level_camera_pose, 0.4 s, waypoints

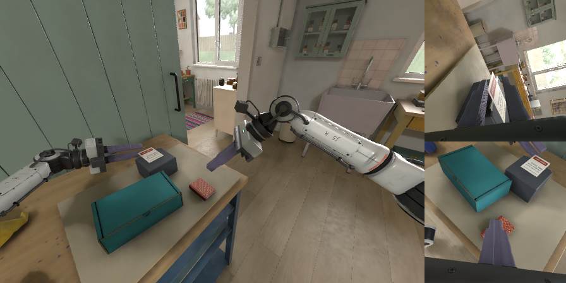R -2 309 372, -68 73 6, 9 0 100, 0. L -306 352 526, 79 20 58, 26 -97 -2, 28. Base. Camera 451, 0 51 86, 100 0 0
R500577343432573506509500600000 L423588382579520558526403498028 B500500500

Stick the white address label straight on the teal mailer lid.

L423588382579520558526403498000
